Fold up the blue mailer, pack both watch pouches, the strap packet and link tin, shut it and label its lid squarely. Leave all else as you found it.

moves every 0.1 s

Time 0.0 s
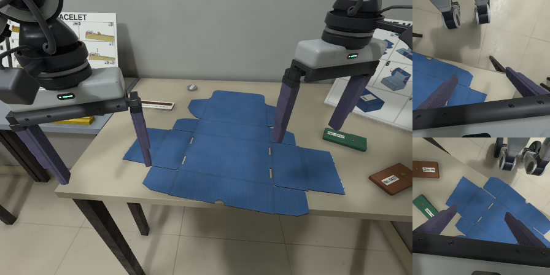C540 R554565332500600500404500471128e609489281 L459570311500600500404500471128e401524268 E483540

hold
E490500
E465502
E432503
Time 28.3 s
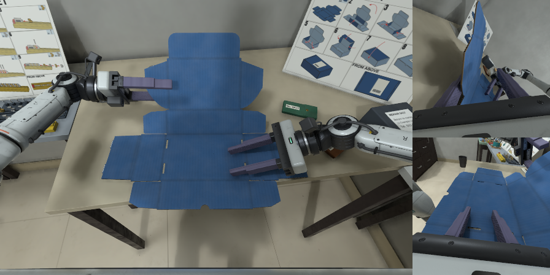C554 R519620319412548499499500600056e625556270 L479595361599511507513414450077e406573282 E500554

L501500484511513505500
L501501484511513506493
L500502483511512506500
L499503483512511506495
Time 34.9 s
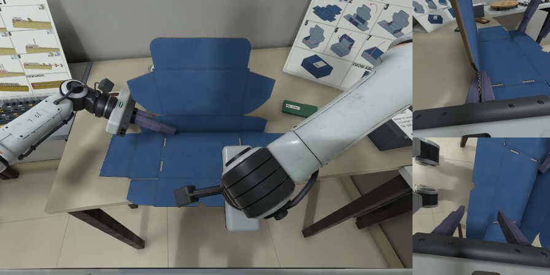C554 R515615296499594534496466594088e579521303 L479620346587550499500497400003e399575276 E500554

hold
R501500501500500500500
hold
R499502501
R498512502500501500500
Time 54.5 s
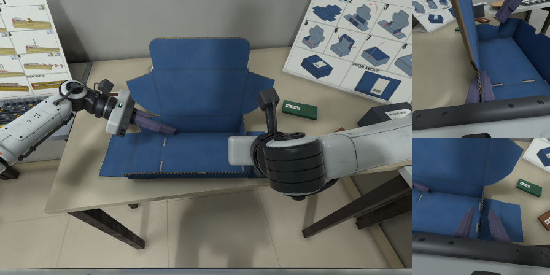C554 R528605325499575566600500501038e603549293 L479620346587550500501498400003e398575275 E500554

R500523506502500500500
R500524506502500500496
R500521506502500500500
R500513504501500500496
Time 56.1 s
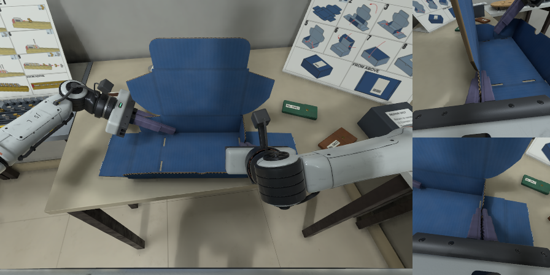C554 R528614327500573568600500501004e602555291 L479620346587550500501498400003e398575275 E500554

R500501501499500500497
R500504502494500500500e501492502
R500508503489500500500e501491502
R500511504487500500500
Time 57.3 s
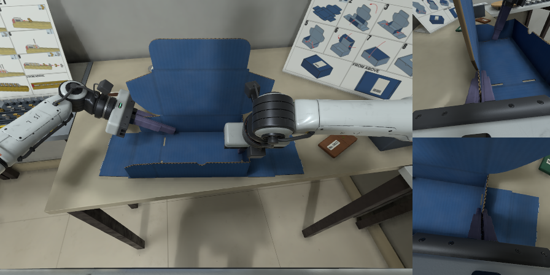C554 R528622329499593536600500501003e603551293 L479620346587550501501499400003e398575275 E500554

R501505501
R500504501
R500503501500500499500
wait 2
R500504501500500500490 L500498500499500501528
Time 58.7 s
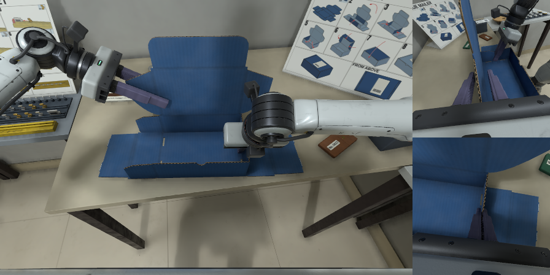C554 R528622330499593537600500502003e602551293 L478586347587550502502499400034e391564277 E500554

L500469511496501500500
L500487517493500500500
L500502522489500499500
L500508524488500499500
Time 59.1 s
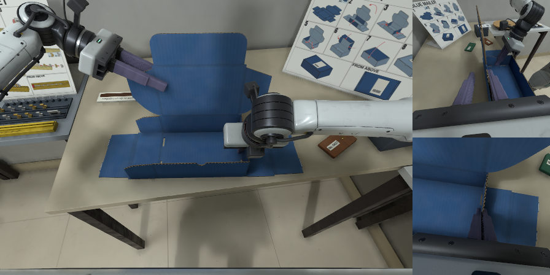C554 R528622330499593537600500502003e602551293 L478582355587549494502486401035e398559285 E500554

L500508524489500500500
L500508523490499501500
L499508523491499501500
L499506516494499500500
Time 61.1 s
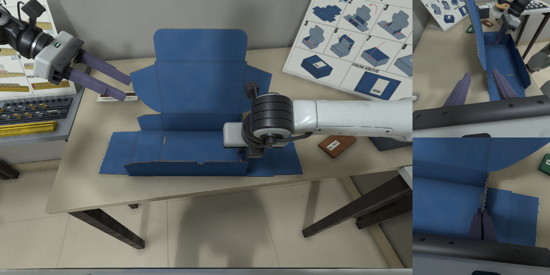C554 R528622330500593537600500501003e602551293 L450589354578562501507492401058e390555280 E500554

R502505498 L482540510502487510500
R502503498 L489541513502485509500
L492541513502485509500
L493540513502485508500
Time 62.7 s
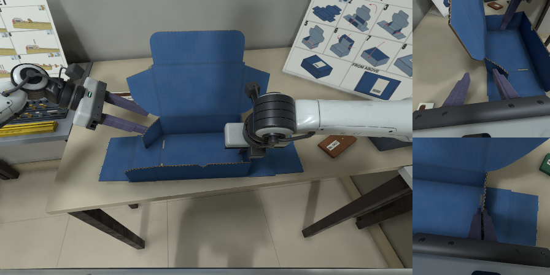C554 R528622329499593537600501502003e603551292 L462612346577562512515500401051e384565267 E500554

R500502500500502499500 L527498484501514490500
L531498492500510491472
L531498497500505493500
L529498500500502495500
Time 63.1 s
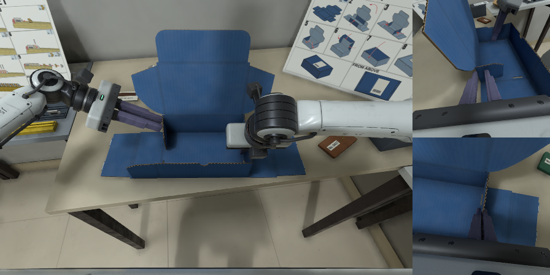C554 R530622329500593537600500501003e604551292 L472611344584553505505501400018e389569270 E500554

L530499502
L528500504499504498481
L523501500
hold
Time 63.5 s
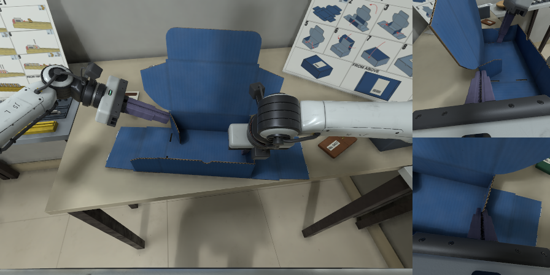C554 R531622328500593536600500501004e605551291 L475610349585553506506502400003e393570274 E500554

hold
L518502489498504498540
L518502489498504498540
L518502489498505499540
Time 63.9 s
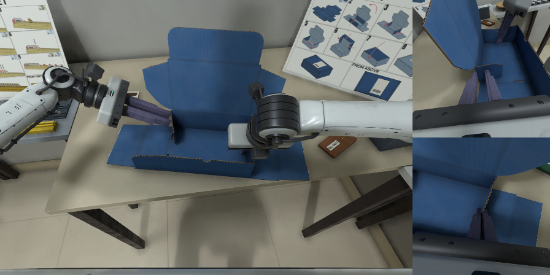C554 R530622329500593536600500500005e604551292 L477611348585552505505501400031e393570274 E500554

L514502493499504499530
R493503502 L509501496
hold
hold
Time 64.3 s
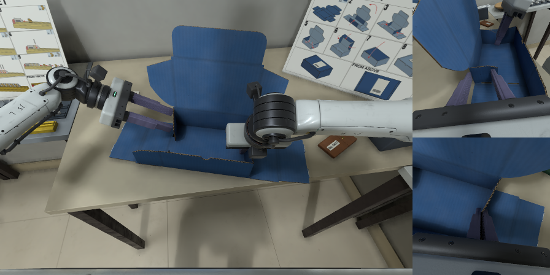C554 R530622329501593536600499500006e603551292 L478611347585552504505501400051e394571274 E500554

hold
L505501495499502500508
L495501491
L480502488500502501500
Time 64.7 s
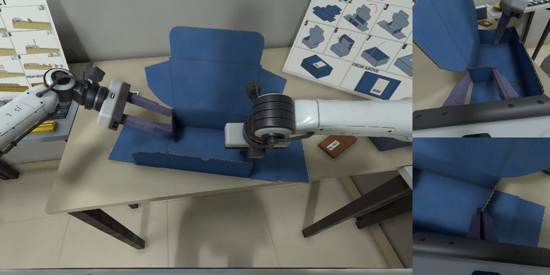C554 R529622329500593536600500500005e603551292 L476611345585552503504500400059e393571273 E500554

L468502490500502503500
L460501494499501506500
L455501495499500511500
L453502493499501515500
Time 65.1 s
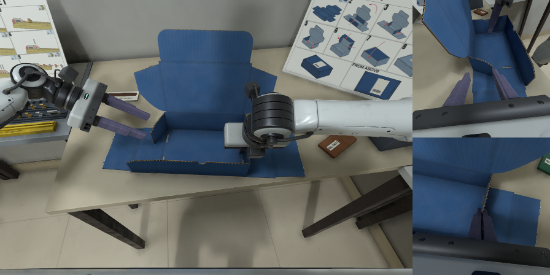C554 R529622329500593537600500500003e602551293 L458611341578562502503500400059e386566268 E500554

L461502482500504514500
L472502470500506511500
L484501461500508507500e481485479
L493501456500510503500e483487478
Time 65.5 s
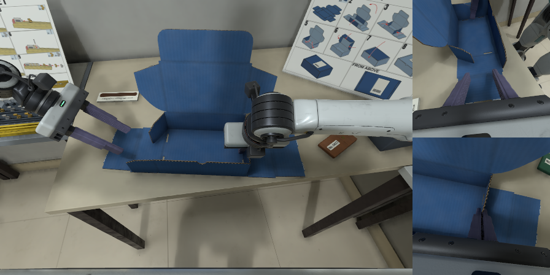C554 R529621329500593537600500500003e602551293 L447612327568573496493501400059e377558261 E500554

L497501455500510501500
L498501455499510500500
L498500455499510500500
L499500455500510500500
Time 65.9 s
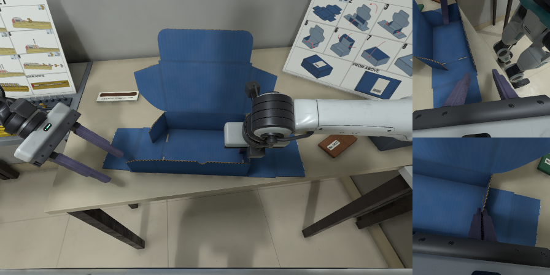C554 R529621329500593537600500500003e602551293 L446612307566574486478501402059e371553250 E500554

L499500456500510501500
L503500460499509500500
L517500476498506497500
L530500494497502494500
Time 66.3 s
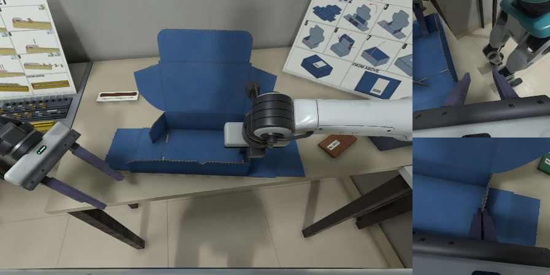C554 R529621329500593537600500500003e602551293 L451612293566572478468500405059e369549244 E500554

L528501511497497494500
L519501523498492496500
L512501529499489496500
L509501529500489495500
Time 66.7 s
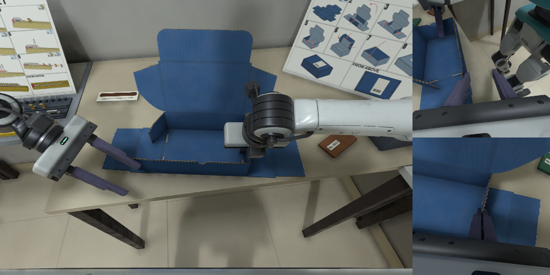C554 R529621329500593537600500500003e602551293 L459612303573566485480500402059e372556249 E500554

L505501519500493497500
L502500507500497499500
hold
hold
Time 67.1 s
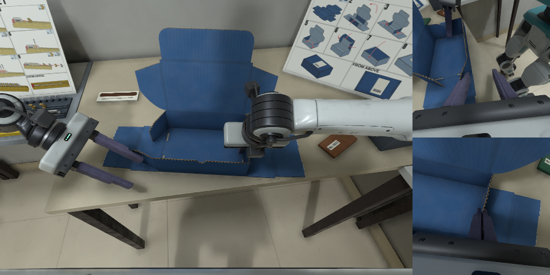C554 R529622329501593537600499500003e602551293 L460612306575565488484500401059e372557250 E500554

L509500510500493496500
L519500519499487492486
L526499517499488491500
L530498511500491491460e504508502
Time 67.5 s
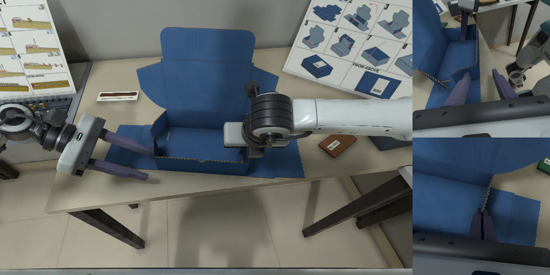C554 R529622329501593537600499500003e602551293 L469612312583556499499500400059e374560250 E500554

L530498504500495493460
L527498499500498496460
L521498492500500498473
L514498489
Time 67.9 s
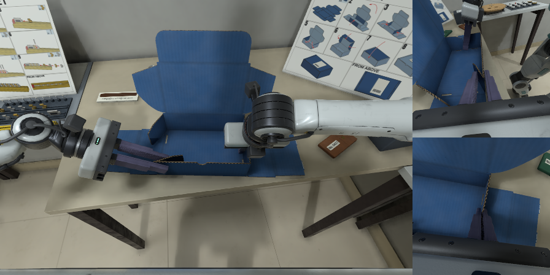C554 R529622329500593537600500501003e602551292 L479611311586551502502500400019e375563252 E500554

L507499491
L502500496500500500500
hold
L500500500500500500484
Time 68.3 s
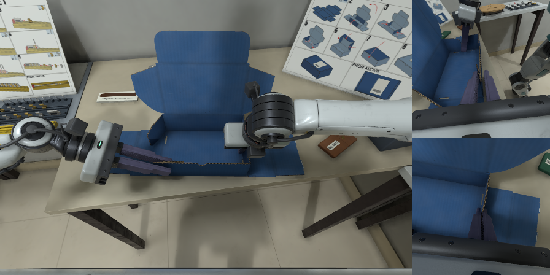C554 R528622329500593537600500501003e602551292 L480611309586551502503500400008e375563251 E500554

hold
hold
hold
L500500500500501500540
L500500500500501500540
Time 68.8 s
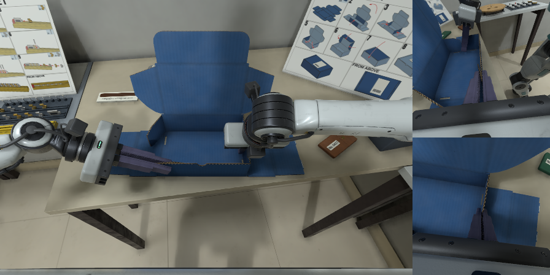C554 R528622329500593537600500501003e603551292 L480611309586552503503500400008e375563251 E500554

L500500500499500500540
L500500500499500500537
hold
hold
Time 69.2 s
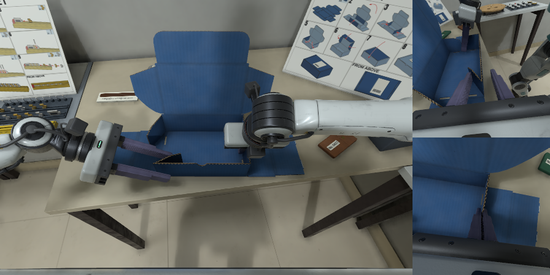C554 R528622329500593537600500501003e602551292 L480611309586552502503500400050e375563251 E500554

L498501501500500500509
L488502505
L476504508500500501494
L466504507500500504500
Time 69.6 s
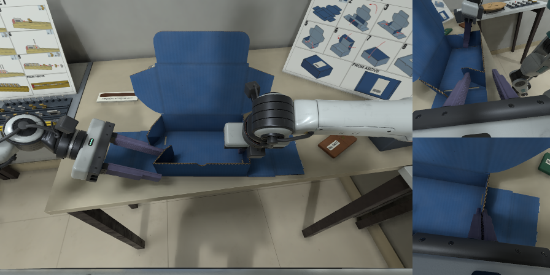C554 R528622329500593537600500501003e602551292 L473612311585553502503500400059e374562250 E500554

L463502505499500506487
L466499505495495505500
L472498506490491504492
L478498506487489504500
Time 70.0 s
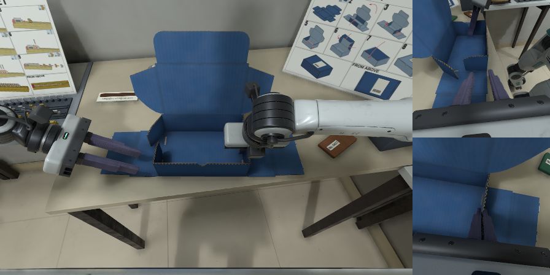C554 R528622329500593537600500501003e603551293 L459611314581559504512490401038e371555246 E500554

L481497506487488503494
L481497506488487503500
L482497507488487503495
L483498508487488502500
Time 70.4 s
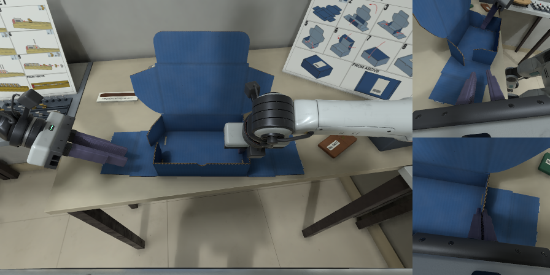C554 R528622329500593537600500501003e602551293 L451610317577564507532472409027e369551245 E500554

L483498508487488502496
L485499508487488503500
L486501509488488503496
L488502510488488503500
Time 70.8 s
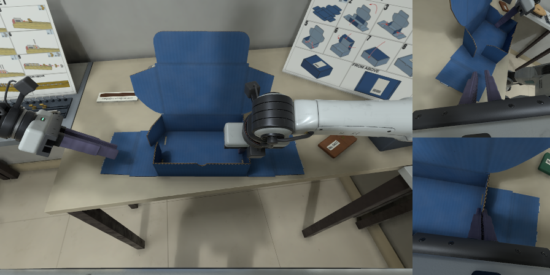C554 R528622329500593537600500501003e602551292 L444610320573568508549457424019e369550245 E500554

L488502511487487503496
L489503511487488503500
L489503512488488503496
L489503511488488503500
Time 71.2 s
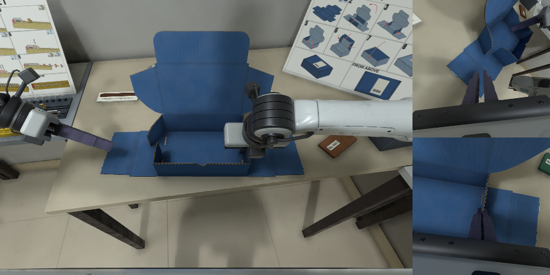C554 R528622329500593537600500501003e602551292 L439611325568573508564447444011e370550249 E500554

L489503511487487503500
L488503512487487503500
L488502511488488503489
L489502511488488503500
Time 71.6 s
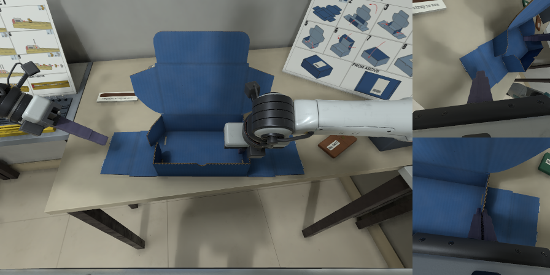C554 R528622329500593537600500501003e602551292 L434612330564577506574441469000e372551253 E500554

L489503511488488503500
L489503511488488503500
L489504511488488503500
L488509509489490502500
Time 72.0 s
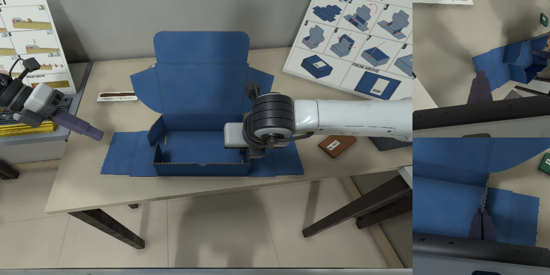C554 R528622329500593537600500501003e602551292 L429614335560580502580440494000e374552259 E500554

L488514507492492502500
L492510504496495501500
hold
hold
hold
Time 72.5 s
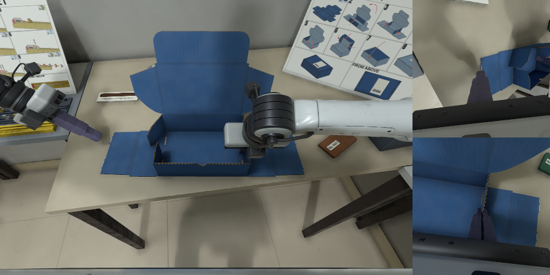C554 R528622329500593537600500501003e602551293 L426617336559581501581441502000e376554261 E500554

L504498502506506500516
L509496503511512500524
L511496503513513499500
L510496504513513499531
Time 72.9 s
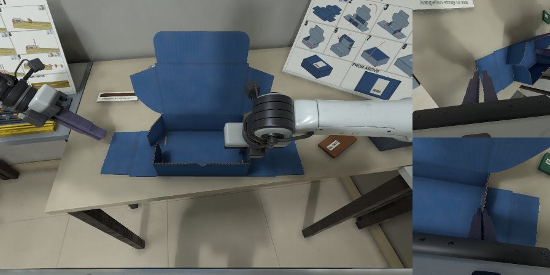C554 R528622329500593537600500501003e602551292 L429615337560580504579441483021e376554261 E500554

L510496503513513499500
L511496503512513499508
L510496503512513499500
L510496504513513499508
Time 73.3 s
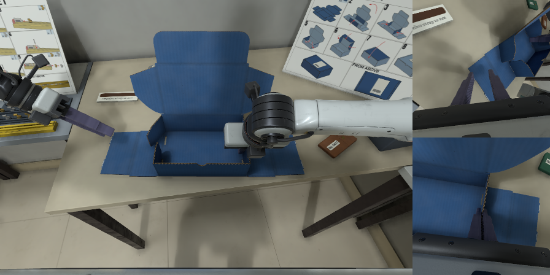C554 R528622329500593537600500501003e602551292 L434613338562578507573447457039e376555260 E500554

L511496503513513499500
L511496503512513499504
L510496503512512498500e500499501
L510496504513512498503
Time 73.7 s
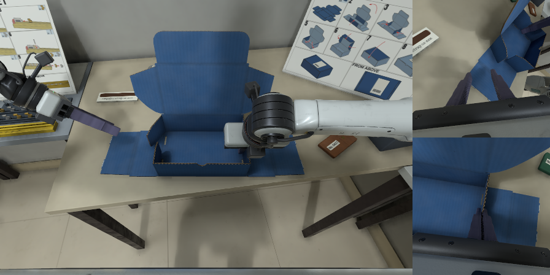C554 R528622329500593537600500501003e602551292 L439612340565575510561456434051e376555261 E500554

L511497505513513499500
L513499506512513499500
L514501507512513499500
L514502508513513499505
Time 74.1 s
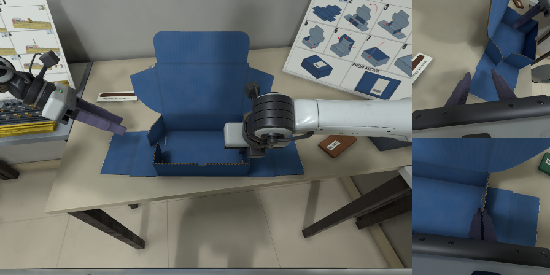C554 R528622329500593537600500501003e602551292 L444611342568572511545470416054e378557263 E500554

L515502509513513499500
L515502509513512499500
L515502509513512499500
L515502508512512499500
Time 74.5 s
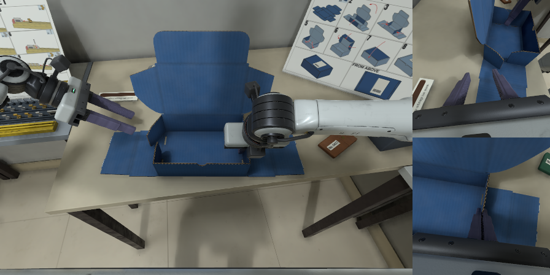C554 R528622329500593537600500501003e602551292 L451612346571569511527488404059e382561266 E500554

L518501504511512498500
L522501500509510496500
L527500495505509493500
L530499491502508492486
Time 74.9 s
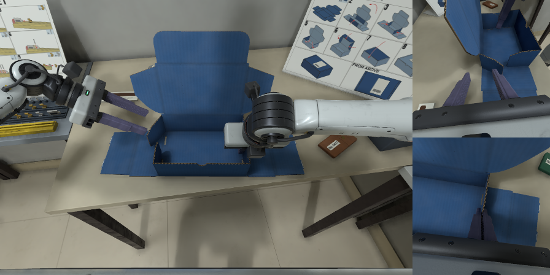C554 R528622329500593537600500501003e602551293 L461612346577563508510500401059e386565269 E500554

L531499491501508491500
L531499493500507491460
L529498498500504493470
L530498499500503496500
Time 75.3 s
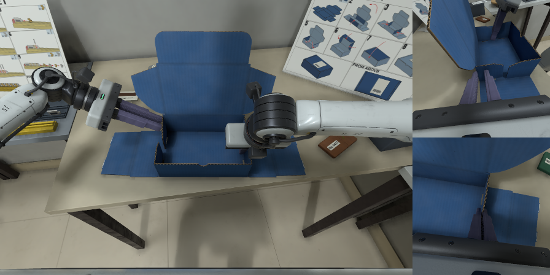C554 R530622329500593537600500501003e604551292 L471611345584554503503501400018e391570272 E500554

L532498501499503497500
L530499503498504498482
L524500499
hold
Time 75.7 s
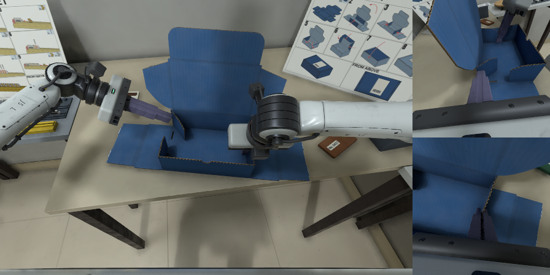C554 R531622328501593536600499500004e604551292 L477611349585553503504501400000e395570276 E500554

L516501491499504498500
hold
hold
hold
L516501490499504499540
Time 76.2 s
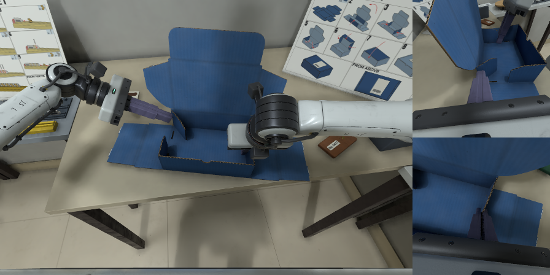C554 R531622328501593536600499501004e604551292 L477611349585553504504501400000e395570276 E500554

L515501490499504499540
L515501490498505498540
L515501490498505498540
L513501493499504499538
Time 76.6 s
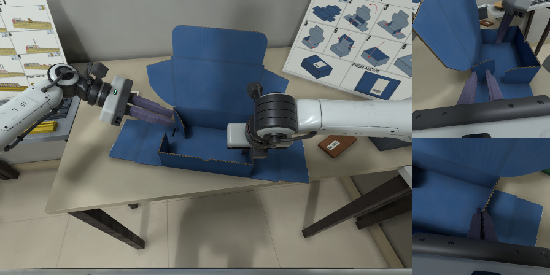C554 R530622329501593536600499500005e603551292 L478610348585552503503501400034e395571276 E500554

R493503502
hold
hold
L499501494499502500508
